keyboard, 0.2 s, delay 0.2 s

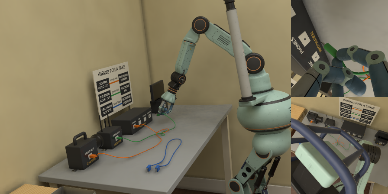R 38 509 1923, -53 85 -5, 42 21 -88, 13, tips 0 27 100, 8 -1 140, -8 0 140. Base. Camera 587, -2 20 98, 99 12 0

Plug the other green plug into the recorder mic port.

> a14 s20 q3 j8 x13
